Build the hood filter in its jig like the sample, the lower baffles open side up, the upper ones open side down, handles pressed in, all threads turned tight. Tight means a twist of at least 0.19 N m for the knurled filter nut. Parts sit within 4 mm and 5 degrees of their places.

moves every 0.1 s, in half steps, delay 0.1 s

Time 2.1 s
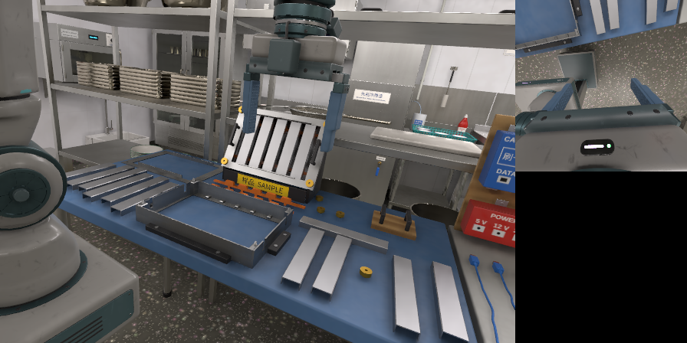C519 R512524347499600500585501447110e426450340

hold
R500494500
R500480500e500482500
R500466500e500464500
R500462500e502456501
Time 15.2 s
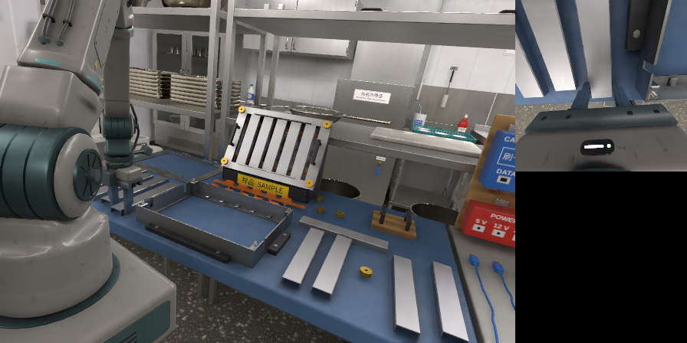C519 R418601426500600500591500458040e433463391

R506430513
R509412517501498498500
R512404523504500498500
R515406530506500497500
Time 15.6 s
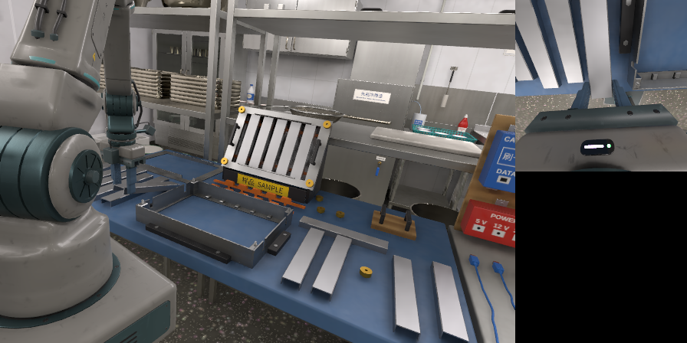C519 R420584429500600501591500458040e437456381

R516408535509500496500
R519410539512500495500
R519408539513500494500
R519408539513500494500
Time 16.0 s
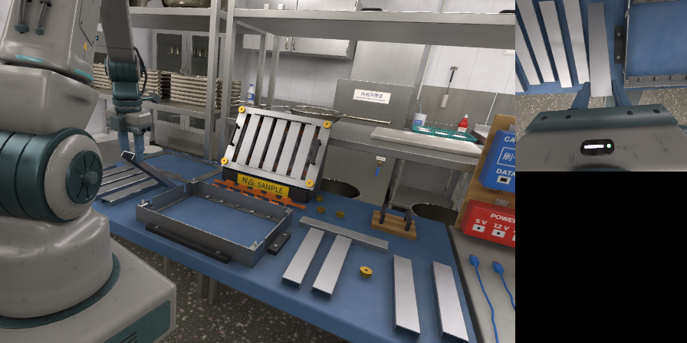C519 R423565437503600508591501458040e438449369

R514406531516500493500
R512408523517500491500
R508420514514500492500
R504436509513500494500
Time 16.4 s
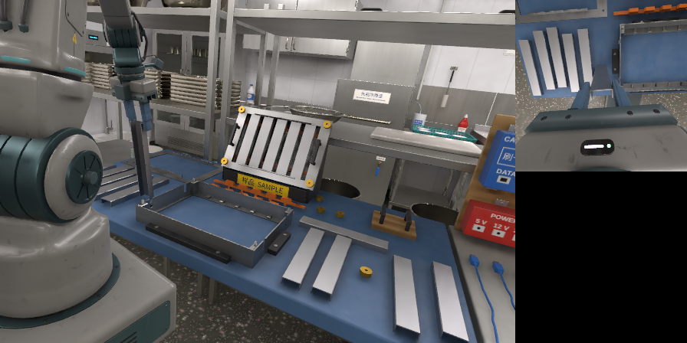C519 R426544443509598519591500458040e437445357

R503456506509500496500
R501472503505500499500
R501486503503500499500
hold
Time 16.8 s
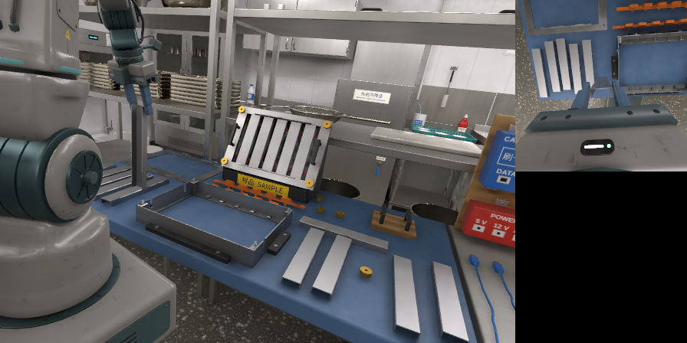C519 R427536444511596525591501458040e436444351

hold
hold
R501478498500500500495
R505458499497500501500
R534464502488500505500
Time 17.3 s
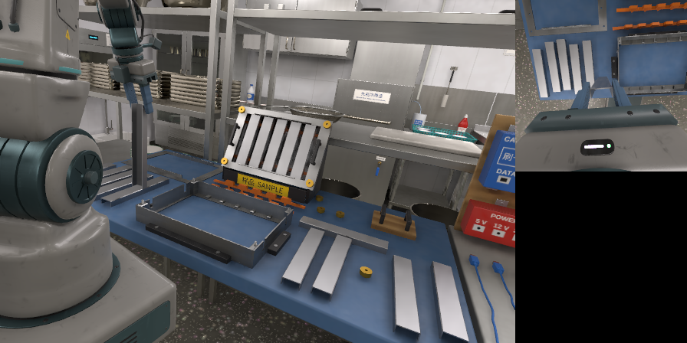C519 R427534444511596525591500458040e436443350

R565486504478502510500
R584512508470502515500
R589526506468502516500
R590532505466500515500
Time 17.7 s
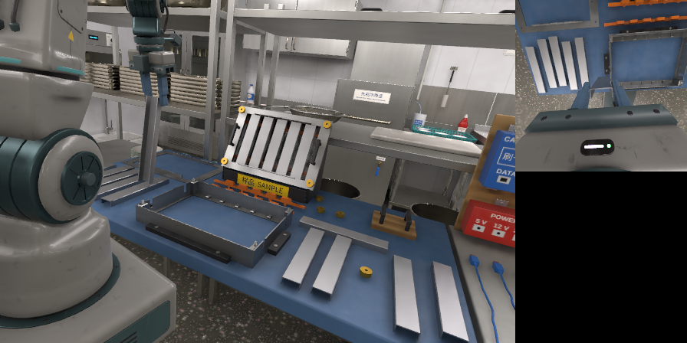C519 R438531445504599510590501457040e440445355

R590532505466500515500
R589530506468502516500
R585528506470502515500
R574526504472500511500
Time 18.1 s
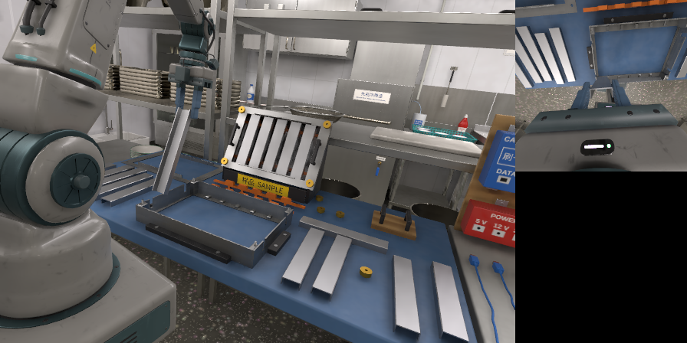C519 R458537446492599485590500457040e449452373

R562520502478500510500
R541514501484502507500
R525508501491502504500
R512504500495500501500
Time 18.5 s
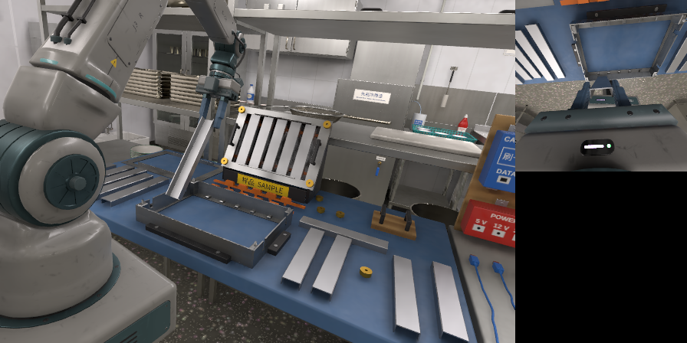C519 R471542447484594468590500456040e458460384

hold
hold
hold
hold
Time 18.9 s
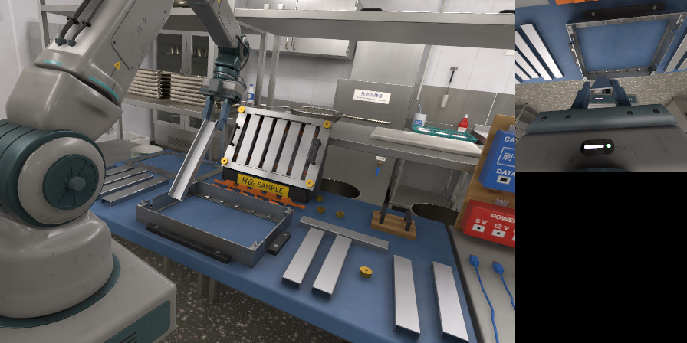C519 R473542447484593466590500456040e459462386

R497522494
R494544487499502502500
R491552483
R491546483
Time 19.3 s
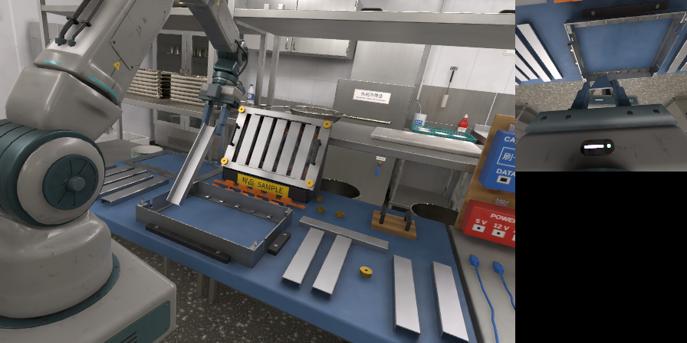C519 R472547446483593466590500456040e459462386

R490536482
R491526483
R493518484
R494512487
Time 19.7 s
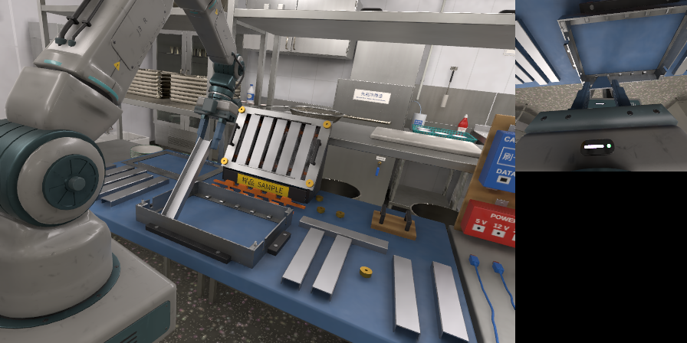C519 R470556442483593466589500455040e459462386

R495512488
R494514487
R496512491
R498512496
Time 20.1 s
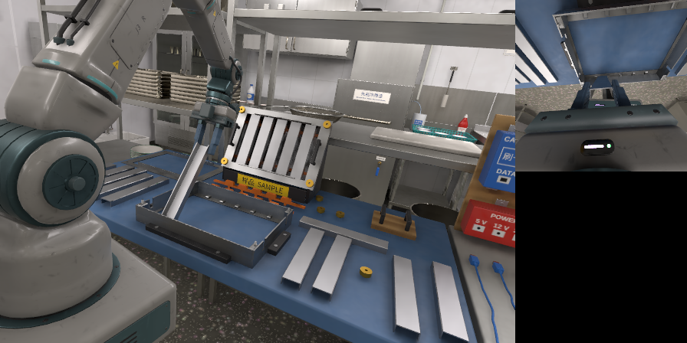C519 R469559439483593466589500455040e459461385

R502520508496500502500
R508532518492500505500
R514546527489500507500
R517556531486500508500
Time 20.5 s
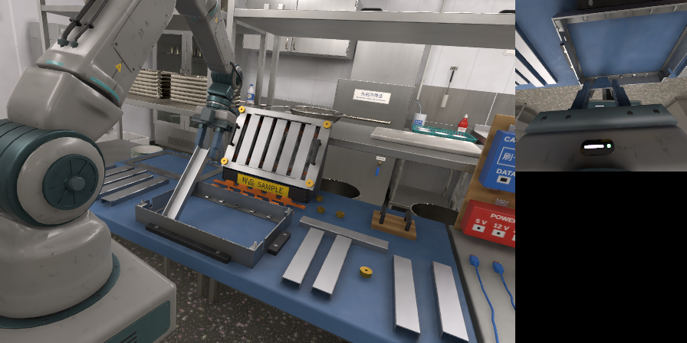C519 R469562441482591464590500455040e460464389

R515562530486500508500
R513562526487500506500
R509556517490500506500
R506546510491500507500
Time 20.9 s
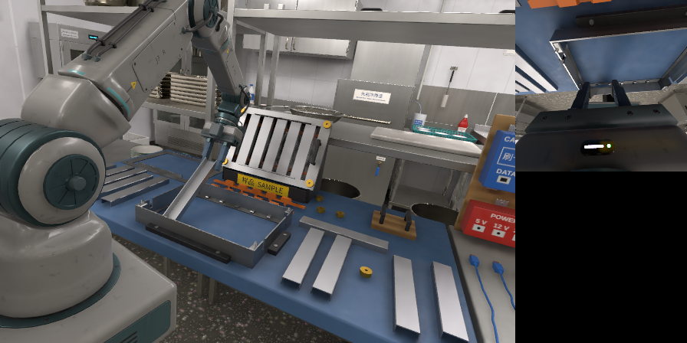C519 R473573449477586455590500455040e466479402

R501528503
R498512496497500501500
hold
hold
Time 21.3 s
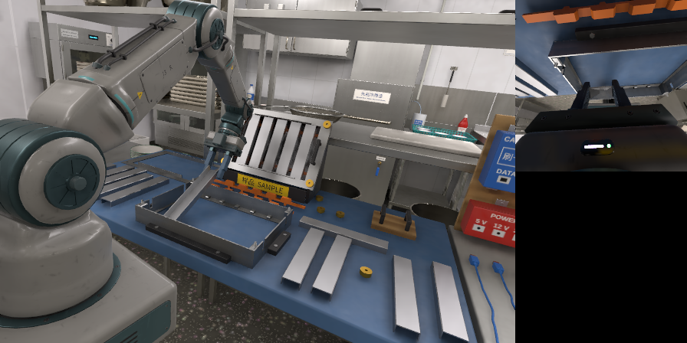C519 R474579451475584451590500455040e468486406

hold
R498514499512500495508
R501526503523500488500
R499534502532500484500
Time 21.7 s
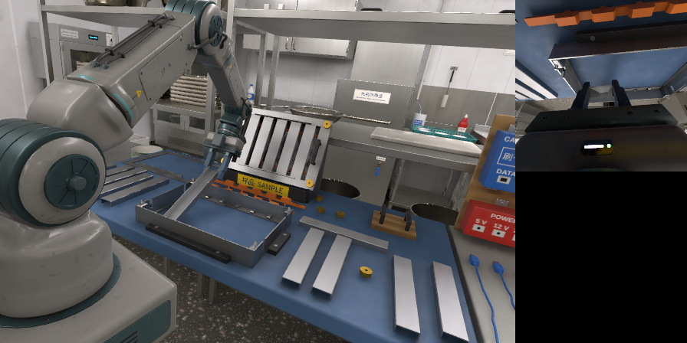C519 R474581451478587456590500455040e467484405

R500538500534500483500
R500540500534500483500
R500540500532500484500
R500540500531500486500
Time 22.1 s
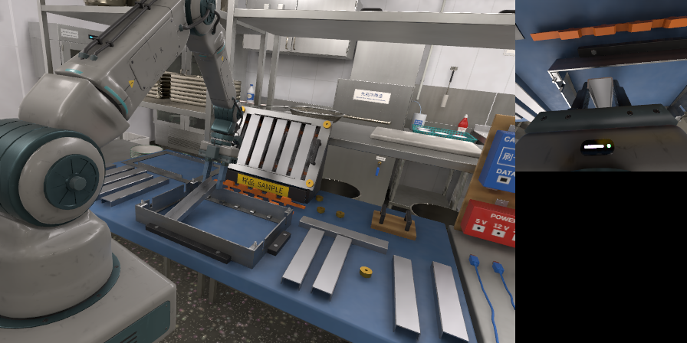C519 R474589452489597479590500455040e464476400

R498540499527500486500
R498538496521500489500
R498534496517500491500
R498528496
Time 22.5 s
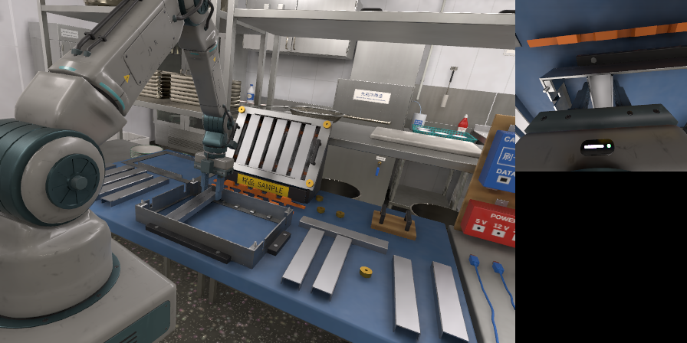C519 R474598452498600497589500455040e461472398

R496522495504498498500
R498514496
R498506496500500500500
R499500497
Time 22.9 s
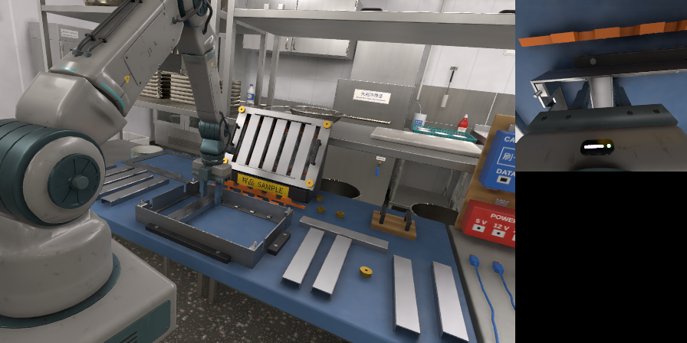C519 R474602451500600500590500456040e461473399

R499500497
R499500497499500502510
R499500497499500502504
hold
hold
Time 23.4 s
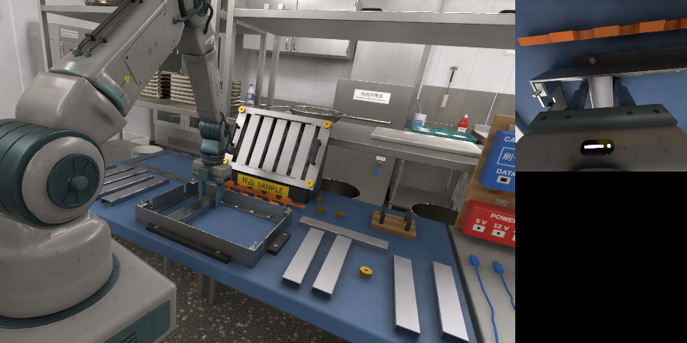C519 R474602451500600500589500455044e461473398

hold
hold
R500476500
R500448500
R497420498
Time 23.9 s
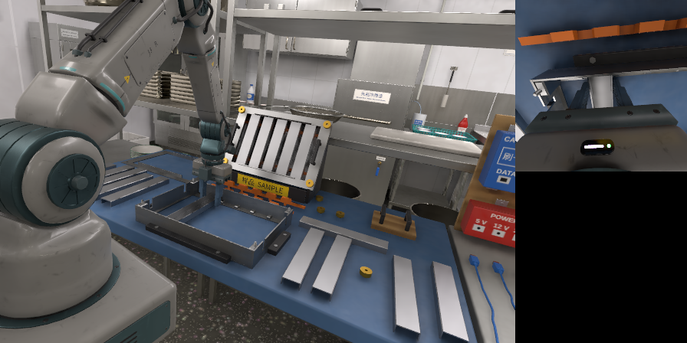C519 R474600451500600500589500455044e461472398

R488408497
R456424492
R421452484500498500506
R401478479
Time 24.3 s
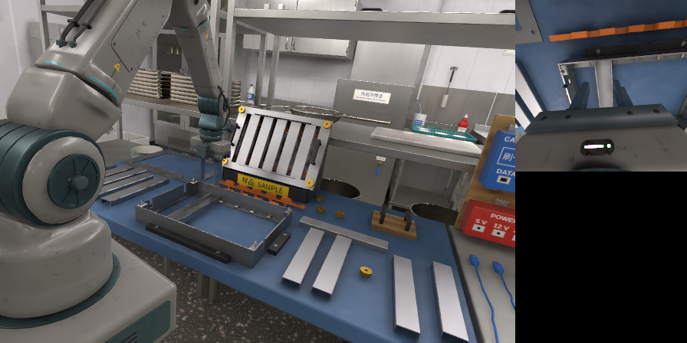C519 R470583450500600500589501455044e456463388

R397494478
R394500479
R392500478
R392500478
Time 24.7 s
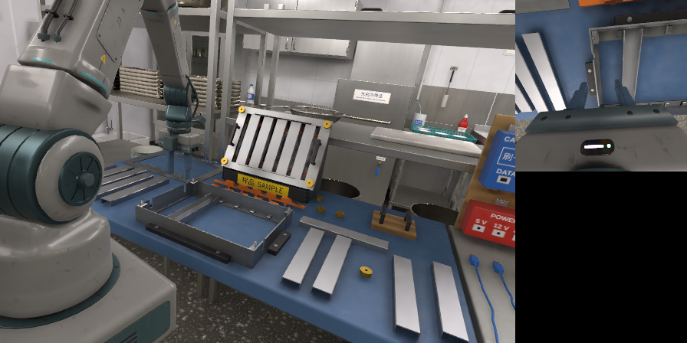C519 R448580446500600500590500456050e445458384

R394500479
R394500479500498500500
R397498478
R409498481
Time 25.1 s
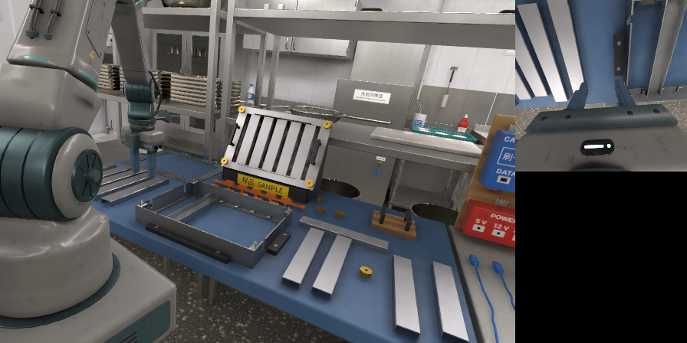C519 R425580441500600500590500456050e434456382

R426500484
R449500488
R469500493
R486500496
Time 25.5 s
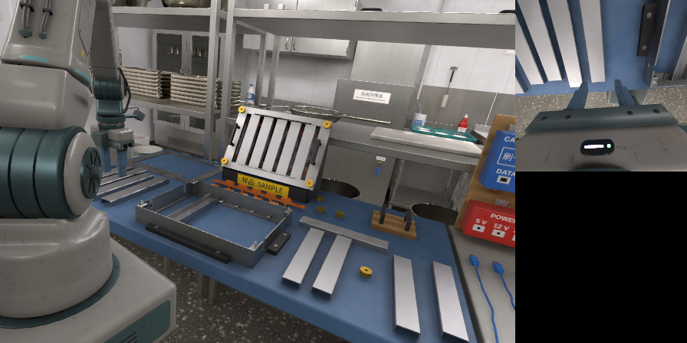C519 R408580437501600500590499457050e427456381

hold
R500500500
hold
hold
R500518500499500502500
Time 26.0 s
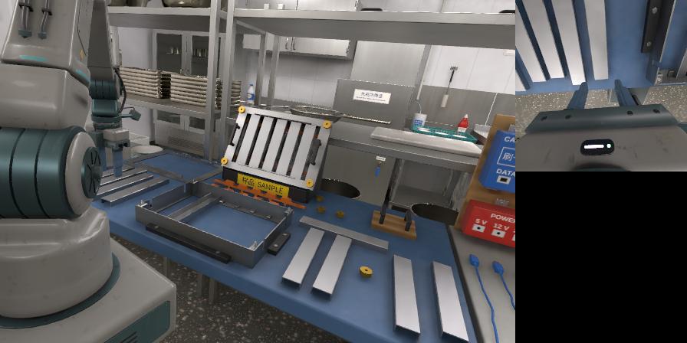C519 R406580437501600500590500457050e426456381

R500540500
R502560501
R500572500
R500568500
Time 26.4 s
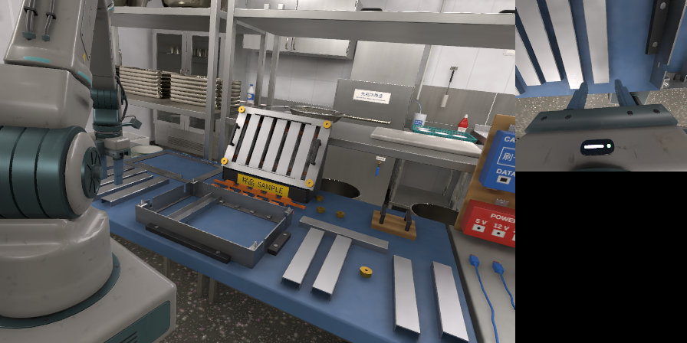C519 R406587437500600500590500457050e425460386

R500556500
R500538500
R500524500
hold
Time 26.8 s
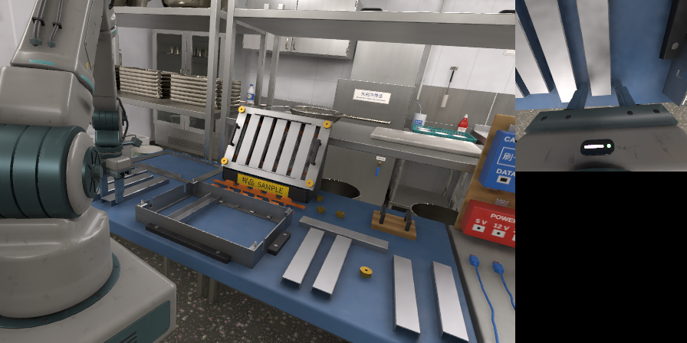C519 R406600437500600500590500457050e423466394

R500502500
R500500500500500500497
hold
R501500498500500500497
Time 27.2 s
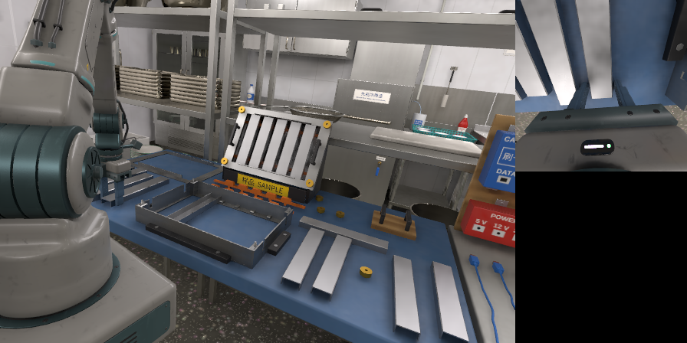C519 R406601437500600500590500457047e423467395

hold
R500500500500500500497
hold
R500500500500500500497
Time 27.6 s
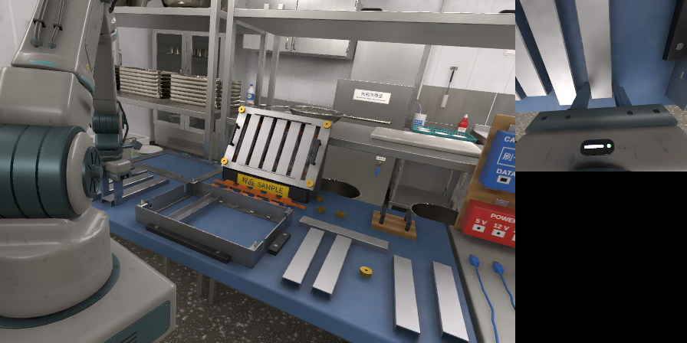C519 R406601437500600500590500457041e423467394

hold
hold
hold
R502478504
R505454508
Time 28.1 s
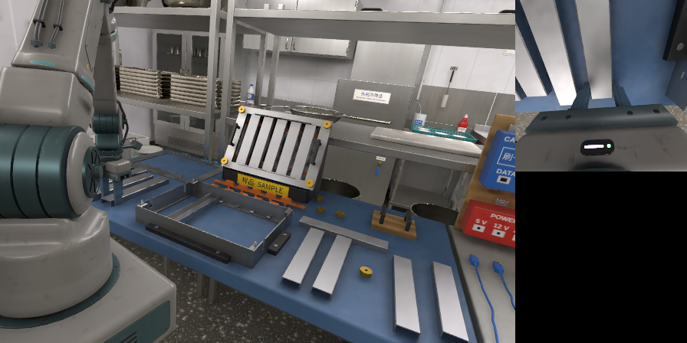C519 R406601437500600500590500457040e422467395

R507430511
R509414517
R512404523503500499500
R515404530505500499500
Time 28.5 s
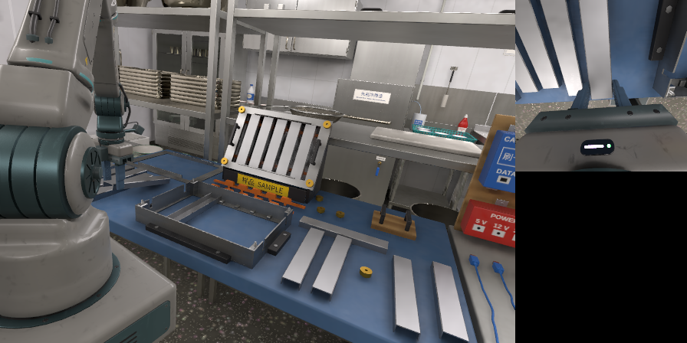C519 R408588440500600500590500457040e426460387

R517408534506500497500
R519410539508500495500
R520408540510500494500
R520408537510500494500
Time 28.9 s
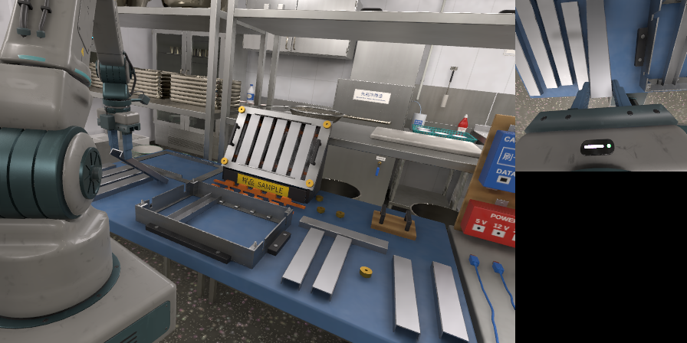C519 R411567447502600505590500457040e429454378

R515408530512500495500
R512410523513500494500
R508420514511500493500
R504434509509500496500
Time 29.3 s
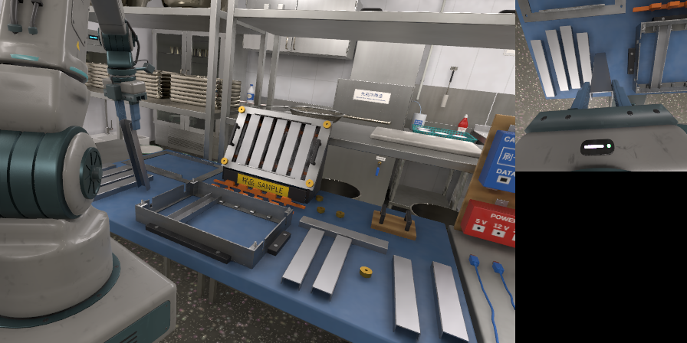C519 R415547454506599513590501457040e430450369

R503454506506500497500
R502472504504500498500
R500488500503500499500
hold
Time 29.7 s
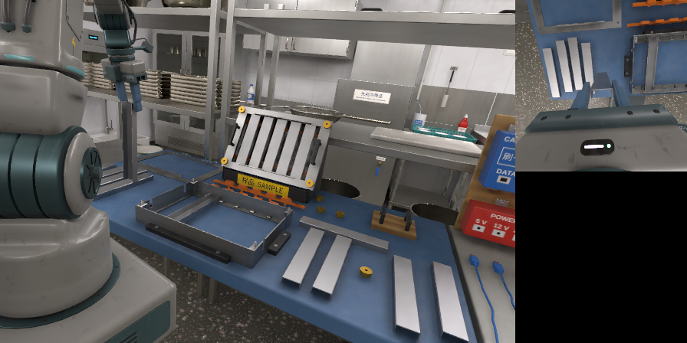C519 R415536455508598518590500457040e431448365

R500500500
hold
hold
hold
R501476498500500500495
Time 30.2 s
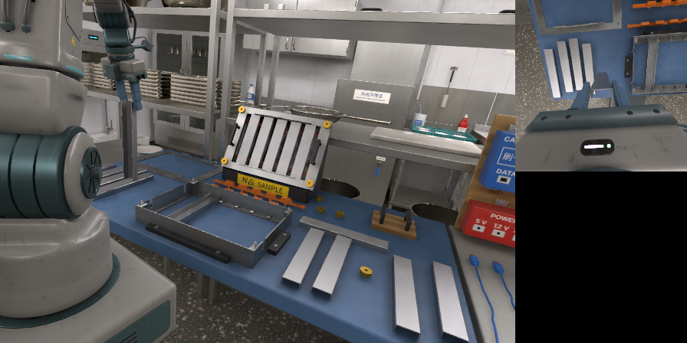C519 R415536456508598519590501457040e431448364

R505456499497500501500
R533460496488500505500
R563480496478500510500
R581506497470502515500
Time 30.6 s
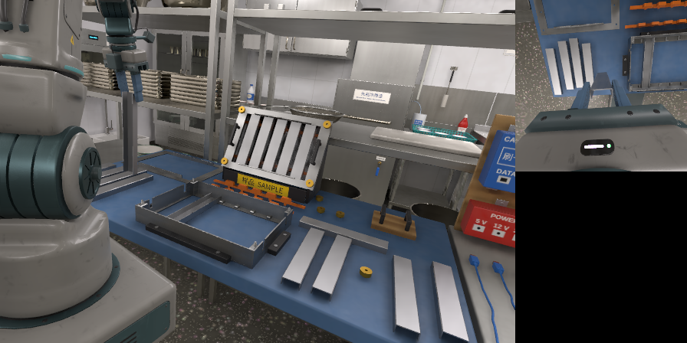C519 R418530455507599515590500457040e432447364

R589524495468502516500
R590530493468502516500
R588530492468500516500
R587528494468500516500
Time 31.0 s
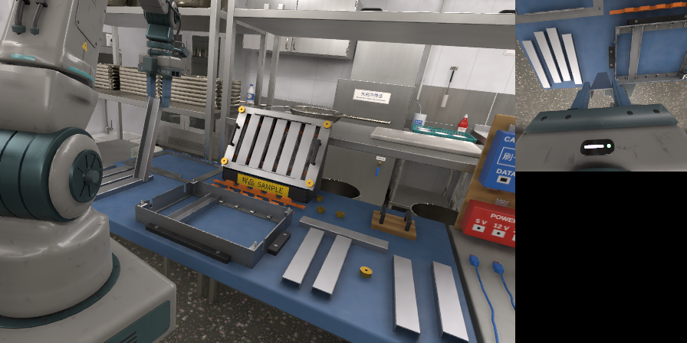C519 R436533454495600491590500456040e439451374

R585528494469500514500
R576524494472500511500
R562520493478502510500
R543512495484502507500
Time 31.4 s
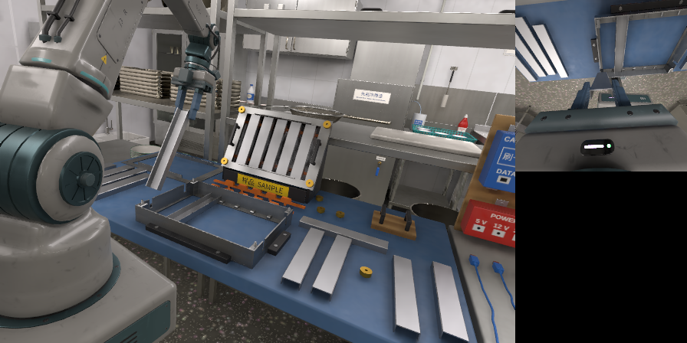C519 R454539453485594469590500456040e448460387

R524508498491500504500
R510504499495500501500
R503500499497500501500
hold
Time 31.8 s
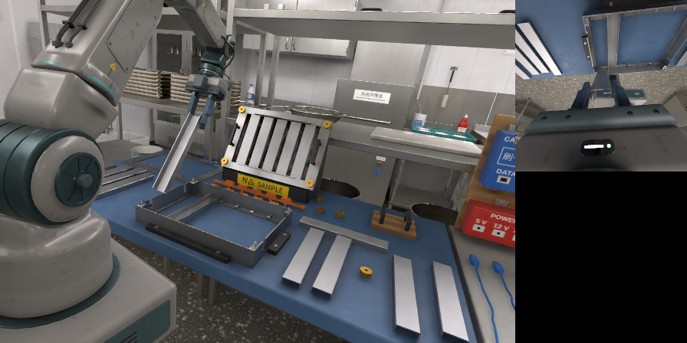C519 R460541452481590461589500455040e452465392

hold
R498522492
R493546484499500502500
R491552481
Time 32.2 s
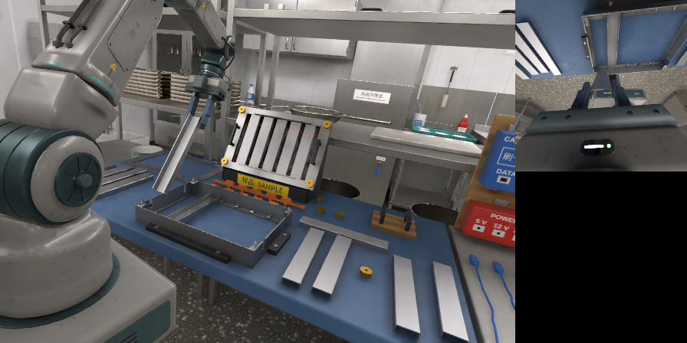C519 R460543452481590461589500455040e452465392

R491546481
R490536482
R489526484
R488518488
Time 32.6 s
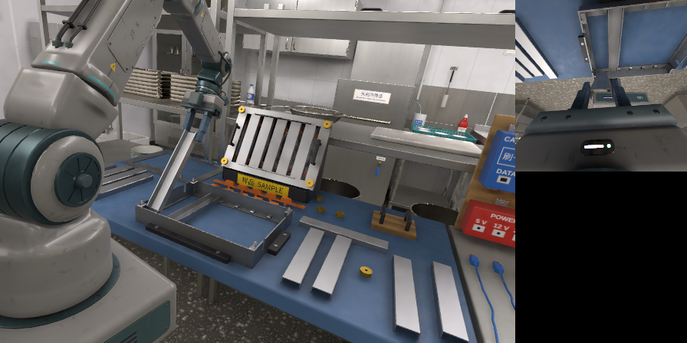C519 R458553447480590461589500455040e452465392

R487512490
R490512489
R493514489
R496512491
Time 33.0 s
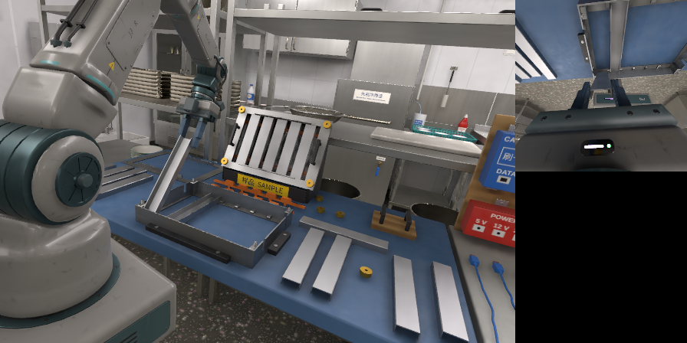C519 R456557445480590461589500455040e451464391

R499510497
R505518508496500502500
R511528521494500503500
R518546529491500504500
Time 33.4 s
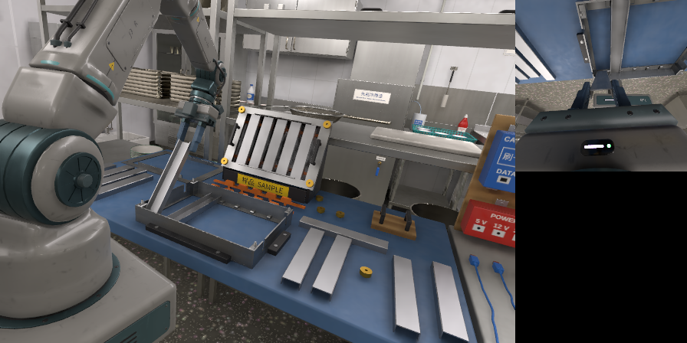C519 R456559445480589460589500455040e452465392

R520556533491500504500
R519564530491500504500
R517566526492500505500
R512558519494498503500
